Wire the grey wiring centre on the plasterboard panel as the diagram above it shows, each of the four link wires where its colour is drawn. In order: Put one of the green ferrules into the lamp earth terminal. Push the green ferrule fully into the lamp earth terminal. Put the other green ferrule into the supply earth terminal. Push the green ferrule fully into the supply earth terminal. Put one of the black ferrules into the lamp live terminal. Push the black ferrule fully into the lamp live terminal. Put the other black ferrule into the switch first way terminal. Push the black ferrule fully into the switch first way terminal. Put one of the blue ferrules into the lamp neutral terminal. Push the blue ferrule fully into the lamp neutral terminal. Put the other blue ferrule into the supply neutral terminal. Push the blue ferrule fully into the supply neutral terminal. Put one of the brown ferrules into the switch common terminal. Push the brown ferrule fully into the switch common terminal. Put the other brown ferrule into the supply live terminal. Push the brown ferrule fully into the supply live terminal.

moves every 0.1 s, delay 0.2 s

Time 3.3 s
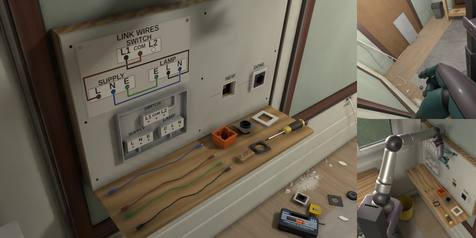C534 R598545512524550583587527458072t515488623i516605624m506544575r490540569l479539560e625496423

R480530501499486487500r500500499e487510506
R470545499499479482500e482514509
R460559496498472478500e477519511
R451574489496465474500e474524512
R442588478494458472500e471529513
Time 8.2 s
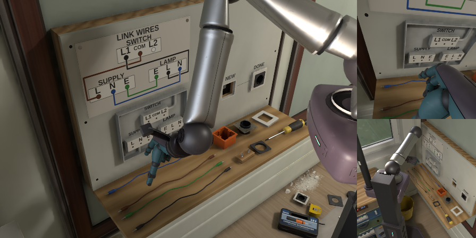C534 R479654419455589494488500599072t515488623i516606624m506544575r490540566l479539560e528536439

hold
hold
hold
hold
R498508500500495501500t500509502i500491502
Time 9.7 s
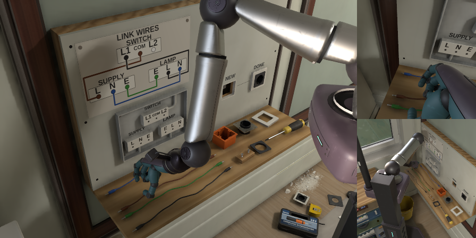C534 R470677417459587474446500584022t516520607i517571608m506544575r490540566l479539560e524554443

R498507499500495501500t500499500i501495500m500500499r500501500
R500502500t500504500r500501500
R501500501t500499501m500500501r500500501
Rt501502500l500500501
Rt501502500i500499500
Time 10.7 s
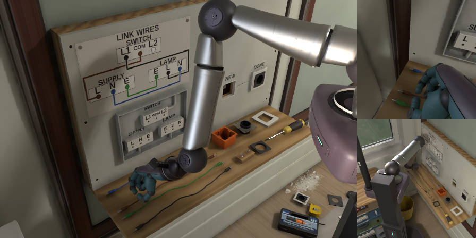C534 R467684415460587470439500580003t518533605i519559606m506543573r490540565l479539559e523562444

R487531488
R492526492
R496521496
R498515498
hold
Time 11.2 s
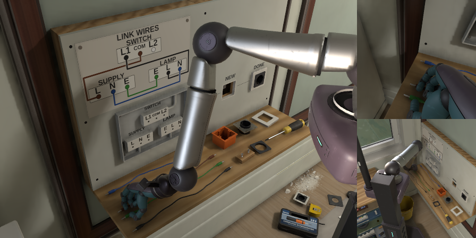C534 R462696411461587470439500579008t518530607i518563608m506543575r490540566l478539560e521572439

hold
R502507499
Ri499503503
Ri499504504
R502505498
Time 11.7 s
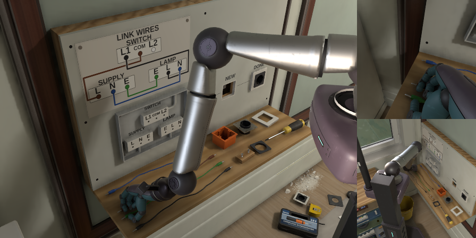C534 R461697411459586471439498579007t518530607i518561605m506543575r490540566l478539560e520575437

R502498499498502498500i498505505
R501492500498504498500i498505505
R500490500498511499500i498505504
R501491500499518500500
R502493499499522500500i500499499
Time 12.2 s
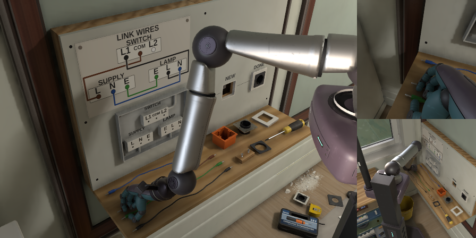C534 R461696411460587471441499581009t518530607i517565610m506543575r490540566l478539560e520574437

R503495498500524500500i501497497
R502497498500525500500
R502497497500525500500e497511487
R502497498500525500500
R502498499500524500500
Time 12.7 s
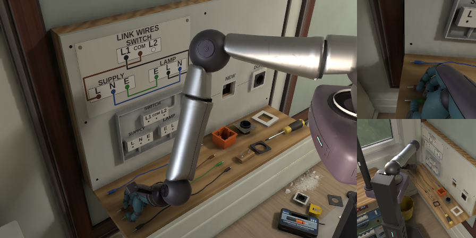C534 R461694410452586485470500595009t518530607i518564608m506543575r490540566l478539560e518574432

R502504499500523500500
R501509499500521500500
R501514499500515500500
R501515500500509500500
R502511500
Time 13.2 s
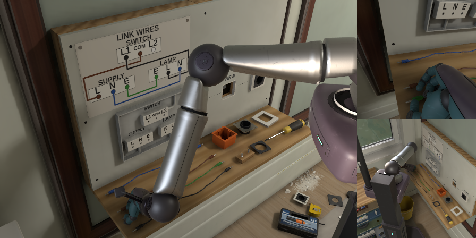C534 R461695410450587501503500600009t518530607i518564608m506543575r490540566l478539560e517581426

hold
hold
R501502501t499500500
hold
hold
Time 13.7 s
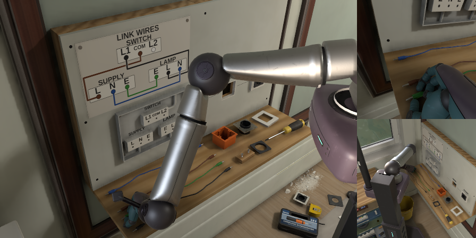C534 R461698410450586504508500600009t518530606i518564607m506543575r490540566l478539560e518585424

Rt499505500i500495500
hold
hold
Rt499500500i500500501
Rt500504498i501495498m500500498r500500499l501500499
Rt501510495i502490495m500500497r500500497l501500497
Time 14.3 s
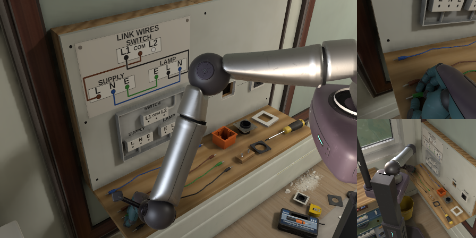C534 R461698410450586504509500600004t518533606i518560607m506543574r490540566l478539560e518585424

Rt501514492i503486492m500500497
Rt501514493i502487493m500500497r500500497l501500497
R501496501i502488494m500500497r500500497l501500497
R501488501t501513493m500500497r500500497
R501481501t501512494i500490496m500500497r500500497l500500498
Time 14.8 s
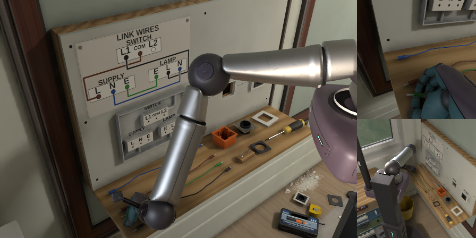C534 R461698410450587504508500600000t519536605i522555605m506543570r490540563l479539556e518585424

R501476501t500508497i501494498m500500497r500500497l500500498
R502480501t500506497i500495498m500500497l500500498
R501487500t500506497m500500497r500501498l500501498
hold
Rm500501498r499501498
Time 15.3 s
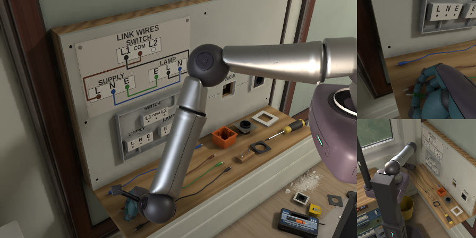C534 R461691410450587504508500600000t518536606i520556607m506543566r491540558l479539553e517579426

hold
Rm500501499r499501499l500501499
hold
R501498501500499500500
R499489499502494501500r500502499l500501500
R496477497503488503500
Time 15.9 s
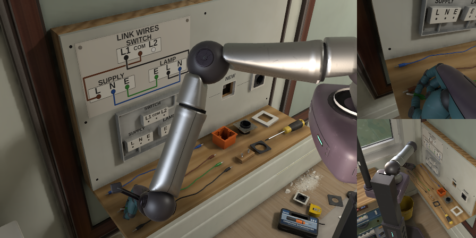C534 R461691410450587504508500600000t518536606i519556607m506544563r490541556l478541551e517579426

R494467495504482504500
R492461494505479504500
R492459493506477504500e502464507
R492458493506477505500
R492457492506477505500
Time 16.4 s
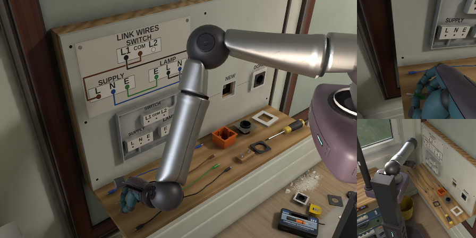C534 R458680408447584498487495599000t518536606i519556607m506544563r490543556l478542551e517570427

R491455492506477505500
R491451492507477506500
R490446491508478506500
R490440490510481507500
R490434488511484508500e514454496
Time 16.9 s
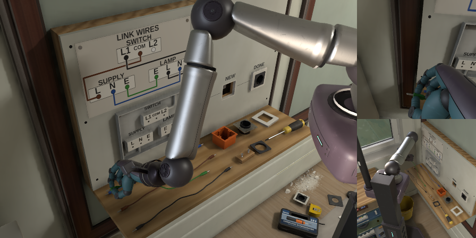C534 R454661404443581487456484588000t518536606i519556607m506544563r490543556l478542551e519553429

R491431486512489509500
R492430486513493510500
R493431487513497510500
R493434488512499509500
R495442491509500507500
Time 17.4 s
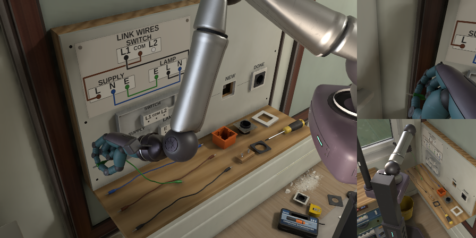C534 R449633399436576489444464574000t518536606i519556607m506544563r490543556l478542551e525534427

R498451494506500505500t499506497
R501461497e515477498
R502468499e514481502
R505475502500502500500
R510482505499503499500
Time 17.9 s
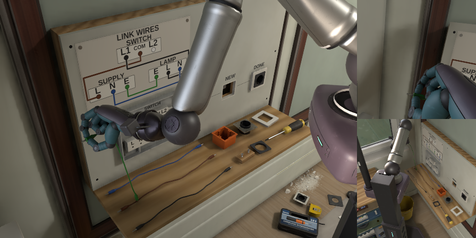C534 R447610396430572497447452569000t518536606i519556607m506544563r490543556l478542551e533518421

R520498513497507499500
R530515522496512498500
R540529530494517497500
R545534534493520497500
R548532536493521497500t500506496i501494496
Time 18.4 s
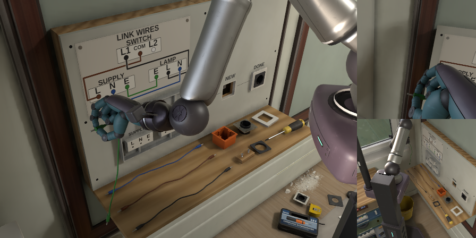C534 R456611402432573502455456577000t517536606i519556607m506544563r490543556l478542551e535516423

R550529537493522498500t500508496i501492496
R550526537493523498500t500510495i501491495
R550526537492524498500t500511494i502490494e495514517
R549525536492524498500t501512493i503488493e496515519
R549525536492524498500t501514492i503487492e497515521
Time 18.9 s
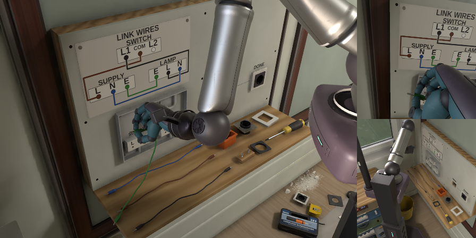C534 R476624417437576515481466592000t517536606i519556607m506544563r490543556l478542551e532521427

R548525536492523498500t501512493i500489493m500501499e499515521
R545525535492523498500t501513493i503488492e500515523
R538526533493523499500t501513492
R528526530493524500500t501512493i501489493
R518527527493524500500t501508496i502492495
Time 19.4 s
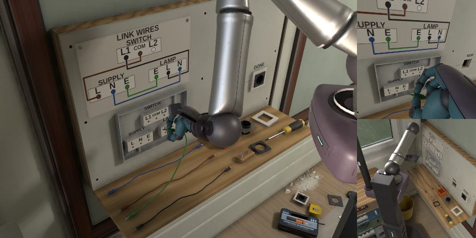C534 R494633431445580524509477597000t517537606i520555607m506545562r490543556l478542551e532526435

R511527525493524501500t500505498i501495497
R506528524493524501500
R503528523493524502500
R502528523493523502500
R502527522493523502500
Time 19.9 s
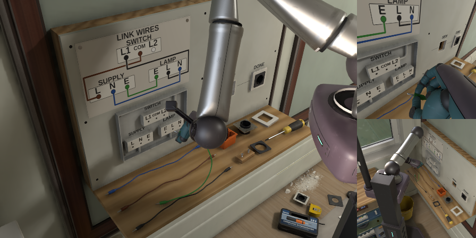C534 R501645442454582534542486590000t516537606i519556607m506545562r490543556l478542551e531534443

R502527523493523502500e503526521
R500528524493523502500
R497530527494522502500
R493531529495519502500
R489528528496513501500
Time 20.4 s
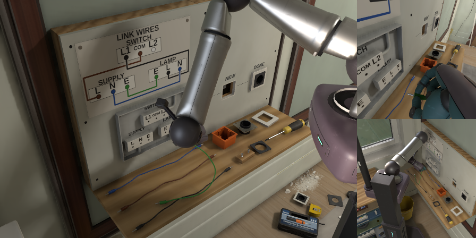C534 R501657452464585540570496571000t516536606i519556607m506545562r490543556l478542551e531545451

R488523524
R491514515
R496506508
hold
hold
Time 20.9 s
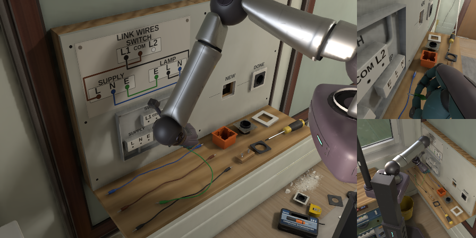C534 R497668462469586541580500560000t516536606i519556607m506545562r490543556l478542551e532555456

hold
hold
hold
R501499499
R501499498
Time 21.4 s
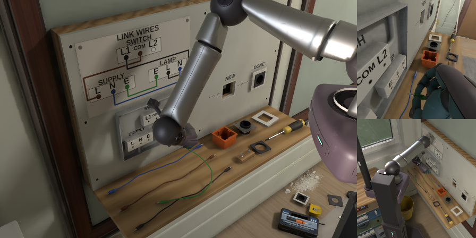C534 R497668462469586541580500560000t516536606i519556607m506545562r490543556l478542551e532555456

hold
hold
hold
R501500500
hold
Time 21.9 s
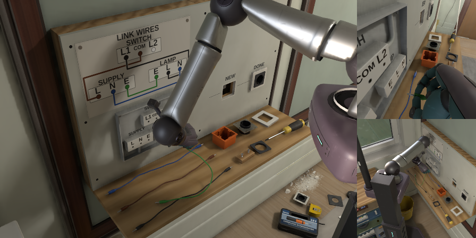C534 R497668462469586541580500560000t516536606i519556607m506545562r490543556l478542551e532555456

hold
hold
hold
R497500506500504500500
R493502511499507500500
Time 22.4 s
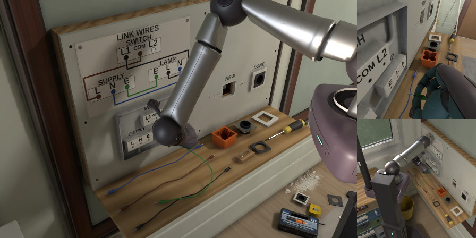C534 R497668462469586541580500560000t516536606i519556607m506545562r490543556l478542551e532555456

R490502516499510499500
R490502516498510499500
R492501512
R494501509
R496500506
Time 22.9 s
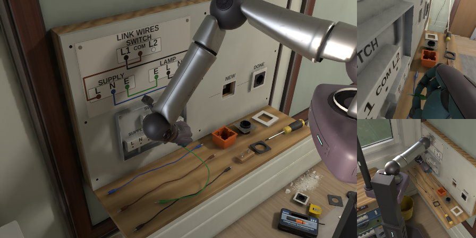C534 R493669467475587543586500552000t516536606i519556607m506545562r490543556l478542551e532557456

R497499504
R498498503
R498497501
R499497501t500505498i501494496
R499497500
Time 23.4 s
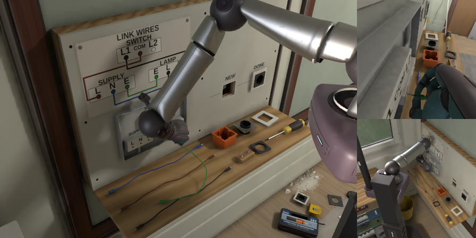C534 R492669469475587542586500550000t516537606i519556607m506545562r490543556l478542551e532558457

R499496500499501500500
R499496500
R499496500499500499500
hold
Rt501505497i502493495
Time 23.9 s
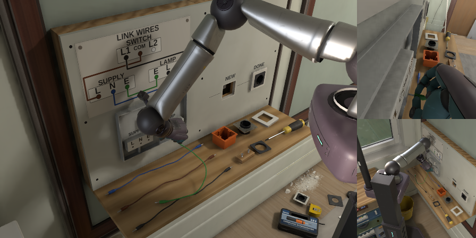C534 R491668469476587542587500550000t516536606i519556607m506545562r490543556l478542551e532558457

Rt501507496i502491494
Rt501509495i502490493
Rt501510495i502489493
Rt501509496i502490494
Rt501509495
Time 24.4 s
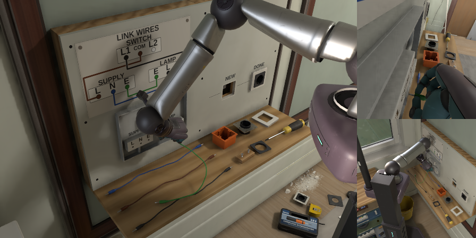C534 R491667469476588541586500550000t516536606i519556607m506545562r490543556l478542551e532558457

Rt501511494i503488492
Rt501512493i503486491
R500499501
R499499502
R498499503t502514493
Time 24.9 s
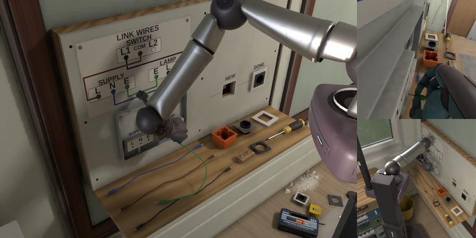C534 R491667469476588541586500550000t516537606i519556607m506545562r490543556l478542551e532558457

R498499504t503517491i504483488
R497499505t503519488i504480485
R496499506t504522486i505478483
R496498506t505524483i506476479
R497499504t505526481i506474477
